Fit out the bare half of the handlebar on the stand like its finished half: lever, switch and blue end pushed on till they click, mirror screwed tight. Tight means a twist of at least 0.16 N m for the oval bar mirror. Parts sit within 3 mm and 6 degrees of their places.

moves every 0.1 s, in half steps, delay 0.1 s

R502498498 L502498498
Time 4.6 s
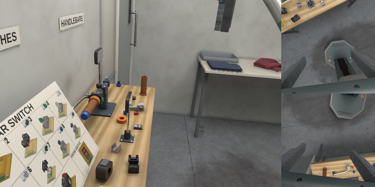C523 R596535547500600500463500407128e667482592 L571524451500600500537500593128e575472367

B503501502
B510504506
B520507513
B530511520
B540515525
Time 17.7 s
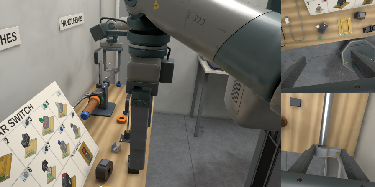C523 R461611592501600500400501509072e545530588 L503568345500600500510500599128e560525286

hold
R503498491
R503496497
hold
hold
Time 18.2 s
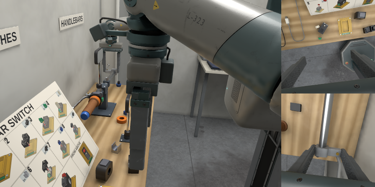C523 R461611589502600500400502509072e544530588 L503568345500600500510500599128e560525286

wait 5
R502496472
R498496442
R494496409
R494496395
R494496389e470484472
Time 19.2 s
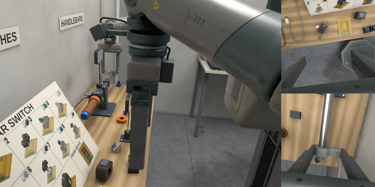C523 R460611579502600500400502509072e543529587 L503568345500600500510500599128e560525286

R493496387e467484469
R493496387e464486465
R492496389e461488462
R495496397e461492462
R494498408e465490463
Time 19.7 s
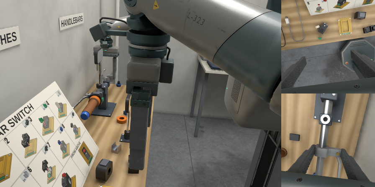C523 R458611558502600501400501509072e538526581 L503568345500600500510500599128e560525286

R495498426
R498496442
R499496452
R499498458
R501498462
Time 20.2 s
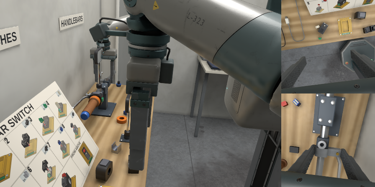C523 R457611544502600501400502509072e532524576 L503568345500600500510500599128e560525286

hold
hold
R503498470
R503498484
R505496496
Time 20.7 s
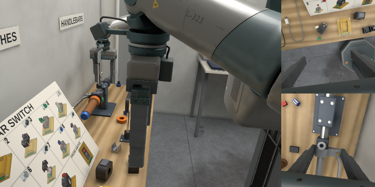C523 R457611544502600503400502510072e531523574 L503568346500600500510500599128e560525286

R506496498
hold
hold
hold
R503496497
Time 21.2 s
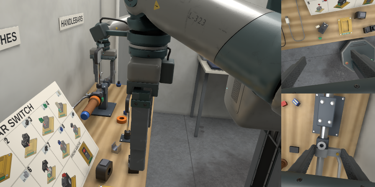C523 R457611544502600503400502510072e532524575 L504568344500600500510500599128e560525285

R503496501
R503496503
hold
hold
hold
R504498505497498499513
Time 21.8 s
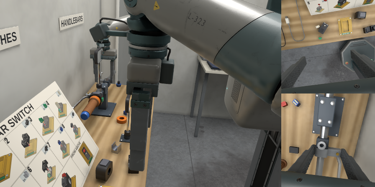C523 R457611544502600501400501510072e532524576 L503568344500600500510500599128e560525285

hold
hold
hold
R502498499498500501500
R502498499
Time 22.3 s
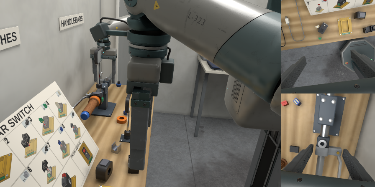C523 R457611544502600501400502509085e533524576 L503568344500600500510500599128e560525286

hold
hold
R504468501
R508436499
R529412493e523454505
R558410484500498500500
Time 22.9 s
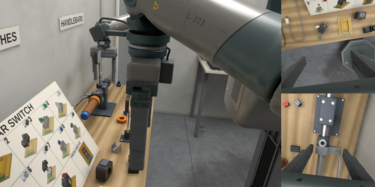C523 R457607544502600500400502509085e533523576 L503568344500600500510500599128e560525286

R585412477
R601414468499496498500
R606420450499492498500
R600432431499486496497e536456507
R581450403498480494500e505460484
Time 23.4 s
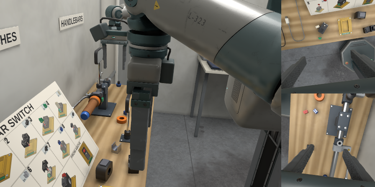C523 R472589539501600500400501507085e545512582 L504568344500600500510500599128e560525286

R559468381498474492500e475466462
R537486365496470493500e448474443
R522498359496466493500
R515504357496466493500
R513508355494466494497
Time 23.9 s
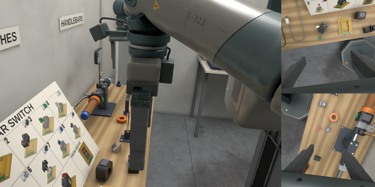C523 R484583515505600500401505489082e541505575 L503568344500600500510500599128e560525286

R513508355494466494500e427494410
R515506357492466496500
R518506358492466496500
R522506359492464496500
R525506360492464494500e441508399
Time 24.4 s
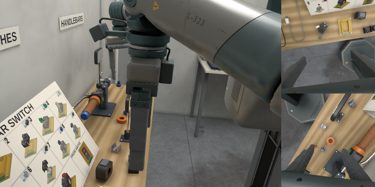C523 R486584485509600498407508464079e526503557 L503568344500600500510500599128e560525286

R527504359492462494500e445506394
R531504360492462494500
R535504359490462495500
R538504362490462495500
R541504363490460495500e463520390 L503498503
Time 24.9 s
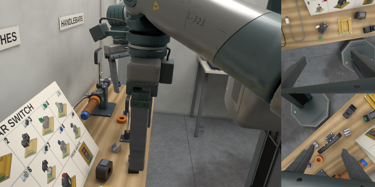C523 R492586455514599496420510440079e515505535 L503568344500600500510500599128e560525286

R543504363490460495500
R540506361489460497500
R532516362489460497500
R515528367488460495500
R489550380488462495500e476568384
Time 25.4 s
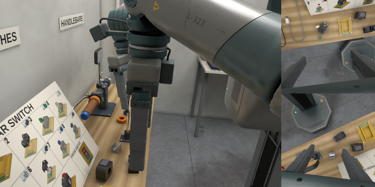C523 R499587426519598495441507419079e508510511 L503568344500600500510500599128e559525286

R462568399489466497500
R437584426491472499500
R419594450491480499500
R408598468494484500500
R407596477494488500500
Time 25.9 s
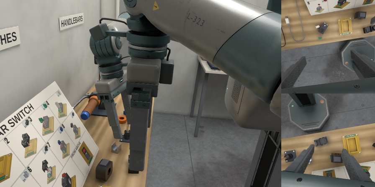C523 R491601405524597493462503408079e504526490 L503568344500600500510500599128e559525286

R417584484496490501500
R434568490497492503500
R459542496
hold
R493504504
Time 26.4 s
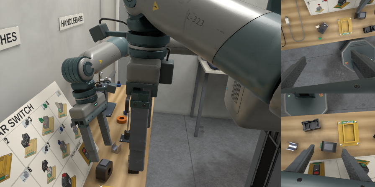C523 R475618401525596492469501405079e504542478 L503568344500600500510500599128e559525286

hold
hold
R501498502500500500500
hold
hold
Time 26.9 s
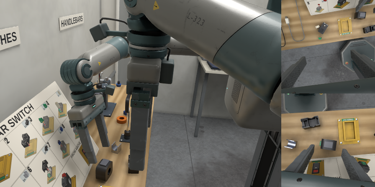C523 R474619401524597492469500405079e504542478 L503568344500600500510500599128e559525286

hold
R511524501
R516550499
R522572497
R522574495
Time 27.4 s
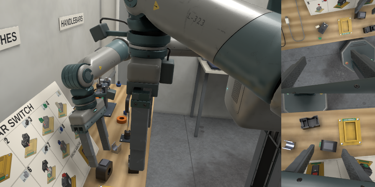C523 R475623400525597492470500405079e504544477 L504568344500600500510500599128e559525286

R520564496
R518552496
R512530498
hold
R503502501
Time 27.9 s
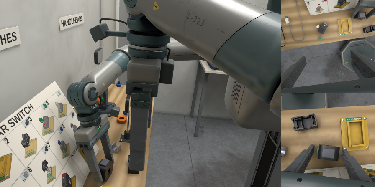C523 R478635399525597492470500405079e504552477 L503568344500600500510500599128e559525286

R501498504500500500460
R501498504500500500460
R503498501500500500460
R503498501500500500490
R503498501500500500490
R503498501500500500490
hold
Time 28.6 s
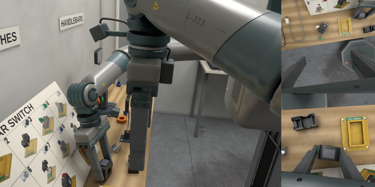C523 R478635399525597493470500405058e504552477 L503568344500600500510500599128e559525286

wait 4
R503498503
hold
hold
R504468505e499476498
R506434505
R514398504501504502500
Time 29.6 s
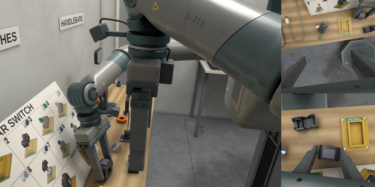C523 R478634400525597493470500405058e504551477 L503568344500600500510500599128e559525286

R527380506501508502500
R540370508501512502500
R547366510500516500500
R552364513500518500500
R554366519502518499500
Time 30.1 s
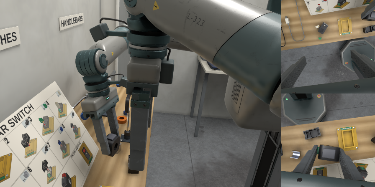C523 R483612400523597491464500407058e503534484 L503568344500600500510500599128e559525286

R549370537503520501500e514406552
R546380559503522501500e515410569
R534400588501524502500e516422596
R523426612502524499500e516442617
R510454631502524499500e518462629
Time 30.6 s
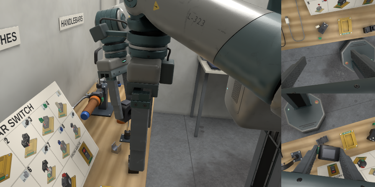C523 R493584411519598489449500414058e506515497 L504568344500600500510500599128e559525286

R499476641502522499500e519478632
R493492645502520499500e521492634
R492498645502520499500e527498632
R492500645503520501500e533500630
R491498645501520502500e540502626
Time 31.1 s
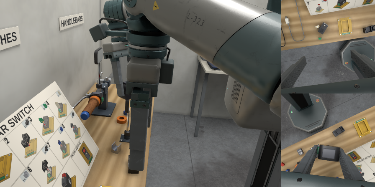C523 R493580440517598487436501423058e511509526 L503568344500600500510500599128e559525286

R490498646501520502500e546504624
R490500646500520500500
R491500643502520499500
R491500643502520499500
R491500643503520501500e562514602
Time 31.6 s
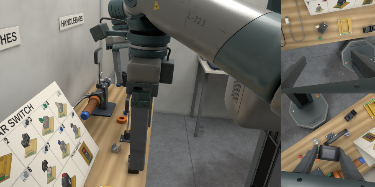C523 R490581469514598484425500434058e520510552 L503568344500600500510500599128e560525286

R491498645501520502500e567514598
R493498645501520502500e569516593
R493498645500522500500e570520587
R493498645500522500500e570524581
R493498645500522500500e570524574
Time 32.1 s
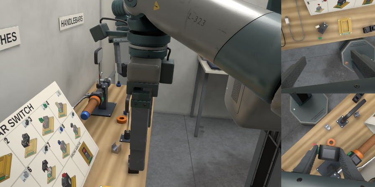C523 R488581499511598482416500446058e535513574 L504568344500600500510500599128e560525286

R493498643500522500500e568526569
R493498645500522500500e566526561
R495498642500522500500e566522555
R495498644501522502500
R495498642501522502500
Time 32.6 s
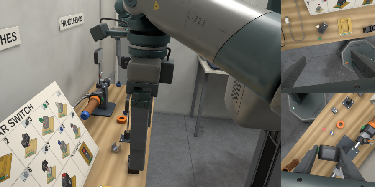C523 R486581529508598480409499460058e550519589 L503568344500600500510500599128e560525286

R495498644500522500500
R495498642500522500500
R495498642500522500500e539518525
R495498642500522500500e531514519
R495498642500522500500e526510515
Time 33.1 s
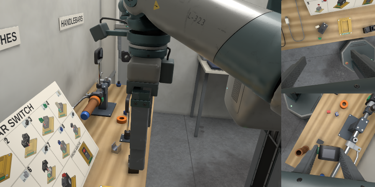C523 R484581559505597478403499475058e562524597 L503568345500600500510500599128e560525286

R493498643500522500500e516510510
R490504642500522500500e506510505
R484522635500524500500
R474544622500524500500
R461574594500524500500
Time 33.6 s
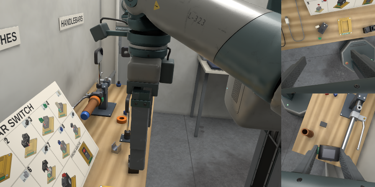C523 R482582585502597476401499489058e566527600 L504568345500600500510500599128e560525286

R450598566500522500500
R443616537500518500500
R440620517500516500500
R449608504500514500500
R458586499e447536473
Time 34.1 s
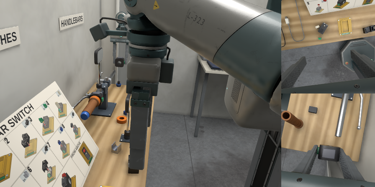C523 R471604600499597475400500505058e556535597 L503568345500600500510500599128e560525286

R474554498499506503500
hold
hold
hold
hold
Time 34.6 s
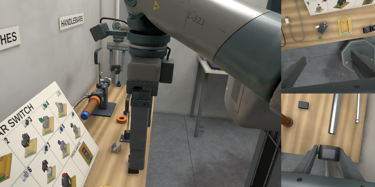C523 R467613600498597474400500509058e551540594 L503568345500600500510500599128e560525286

hold
hold
R501496497
R501496496
R500496494
hold
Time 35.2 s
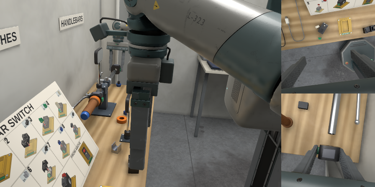C523 R467613600498597474400500509058e550540594 L503568345500600500510500599128e560525286

hold
hold
R503498482
R502498468
R502498460502502499500
R501496464
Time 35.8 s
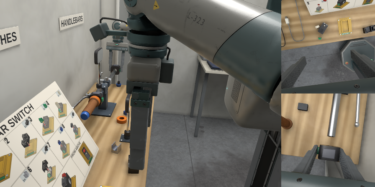C523 R467613597497597474400500509058e551540594 L503568345500600500510500599128e560525286

R501496470
R500498475
R499498477498500501500
R499498477
R501496483
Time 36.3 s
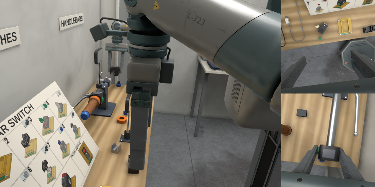C523 R466613591498597475400500510058e552539595 L503568345500600500510500599128e560525286

hold
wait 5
R504498501
hold
hold
R500496468
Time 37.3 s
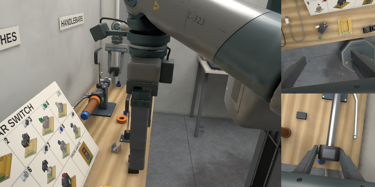C523 R466613589497597474400500510058e552539595 L503568345500600500510500599128e560525286

R498496435
R495496403e487488492
R493496387e484484488
R492496381
R493496378
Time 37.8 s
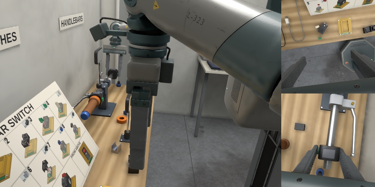C523 R465613577498597475400500510059e552537594 L503568345500600500510500599128e560525286

R493498387
R495496397
R496496415
R498496434
R500496446
